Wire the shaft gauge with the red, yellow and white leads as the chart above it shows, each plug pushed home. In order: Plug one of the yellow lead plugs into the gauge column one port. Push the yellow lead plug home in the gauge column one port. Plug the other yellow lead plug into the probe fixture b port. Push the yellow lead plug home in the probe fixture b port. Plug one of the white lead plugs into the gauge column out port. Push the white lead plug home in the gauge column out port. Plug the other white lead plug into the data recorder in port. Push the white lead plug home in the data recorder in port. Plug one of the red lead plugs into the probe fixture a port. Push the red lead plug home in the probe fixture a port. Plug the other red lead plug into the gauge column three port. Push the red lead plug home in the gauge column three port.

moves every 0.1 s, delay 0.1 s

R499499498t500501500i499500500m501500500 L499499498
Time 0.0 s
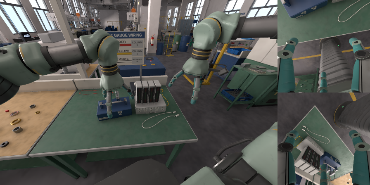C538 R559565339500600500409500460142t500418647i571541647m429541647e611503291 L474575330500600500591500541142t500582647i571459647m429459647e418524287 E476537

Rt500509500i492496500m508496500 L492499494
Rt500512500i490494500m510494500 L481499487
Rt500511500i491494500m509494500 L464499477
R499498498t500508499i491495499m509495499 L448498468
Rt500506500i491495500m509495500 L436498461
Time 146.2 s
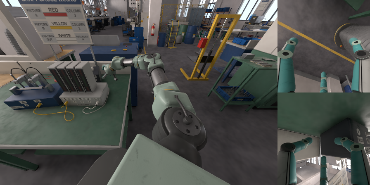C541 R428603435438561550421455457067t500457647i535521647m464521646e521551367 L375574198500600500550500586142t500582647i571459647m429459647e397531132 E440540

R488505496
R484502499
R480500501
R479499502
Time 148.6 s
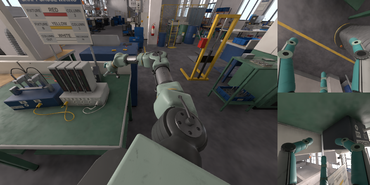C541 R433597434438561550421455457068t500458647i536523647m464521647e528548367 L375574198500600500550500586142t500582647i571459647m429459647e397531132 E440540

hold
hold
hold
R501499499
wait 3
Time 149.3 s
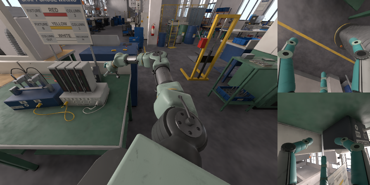C541 R433596434438561550421455457067t500458647i536521647m464521647e528548367 L375574198500600500550500586142t500582647i571459647m429459647e397531132 E440540

R512494493498502498500t500503500i498498500m502498500
R526490486495503496500t500511500i491494500m510494500
R545483477491506493500t500512500i490494500m511494500
R560478472487508490500t500512500i489494500m511494500
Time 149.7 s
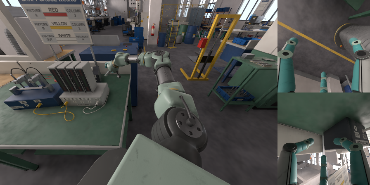C541 R437596433441564549420456460056t500464647i532518647m469518647e531548367 L375574198500600500550500586142t500582647i571459647m429459647e397531132 E440540

R570474471484510486500t500512500i489494500m511494500
R576471474482511483500t500503499i496498499m505497499
R578469479481511480500t500511496i486492494m515491494e527486492
R578467484480511477500t500501499i498499499m502499499e516483493
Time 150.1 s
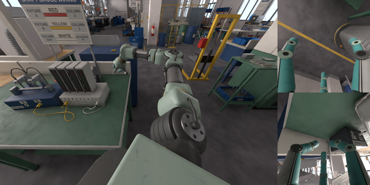C541 R455590426452576545412461473033t500476647i522513647m479512647e544546365 L375574198500600500550500586142t500582647i571459647m429459647e397531133 E440540

R578464488479511475500t500510497i489493496m511493495
R577462492478510472500t500498502i503501503m496502503
R575459496478509469500t500503500i496497499m505497499
R571457499478507468500t500509496i488493494m512493494
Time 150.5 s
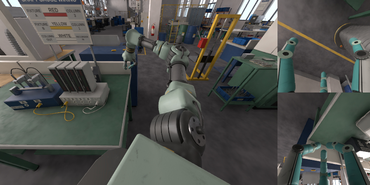C541 R478581421476592531403478490016t500482644i514508644m487507644e549541363 L375574198500600500550500586142t500582647i571459647m429459647e397531133 E440540

R563458499480504469500t500498501i503502501m496502501
R554461499482502471500i506504503m493504503
R541467498486500476500
R531473498490499481500
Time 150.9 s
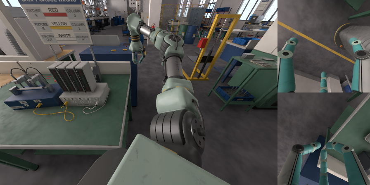C541 R501569421511599509401511497021t500481646i516509645m485508645e539530362 L375574198500600500550500586142t500582647i571459647m429459647e397531133 E440540

R519482497494499488500
hold
hold
hold
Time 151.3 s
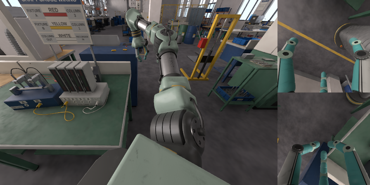C541 R507564420523597502403523495026t500479646i518511646m482510646e531525362 L375574198500600500550500586142t500582647i571459647m429459647e397531133 E440540

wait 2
B501500500
B503502500
B507504500
B512507500
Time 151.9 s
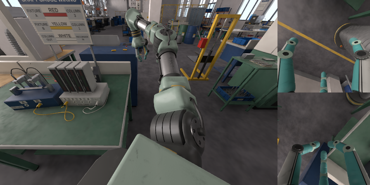C541 R508563420524597502403524495026t500479646i518511646m482510646e530525361 L375574198500600500550500586142t500582647i571459647m429459647e397531133 E440540

R498497498 B517508500
B521511501
B524513501
B528515501
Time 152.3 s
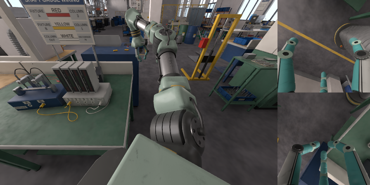C541 R507563420524597502403524495026t500479646i518511646m482510646e529524362 L375574198500600500550500586142t500582647i571459647m429459647e396531133 E440540

B532517500
B536519501
B539521501
B543523501
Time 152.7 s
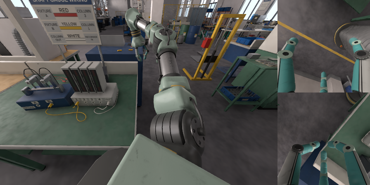C541 R507563420524597502403524495026t500479646i518511646m482510646e527524362 L375574198500600500550500586142t500582647i571459647m429459647e394531133 E440540

B546525501
B549526501
B552528502
B555529502
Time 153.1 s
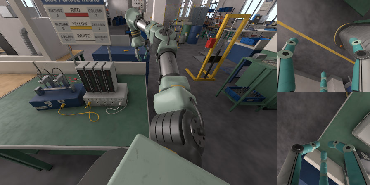C541 R507563420524597502403524495026t500479646i518511646m482510646e526524362 L375574198500600500550500586142t500582647i571459647m429459647e394531133 E440540

B557531502
B559532501
B562533501
B564533501
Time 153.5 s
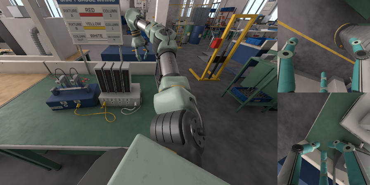C541 R507563420524597502403524495026t500479646i518511646m482510646e529524361 L375574198500600500550500586142t500582647i571459647m429459647e397531132 E440540

B565534502
B566535502
B567536502
B568537501
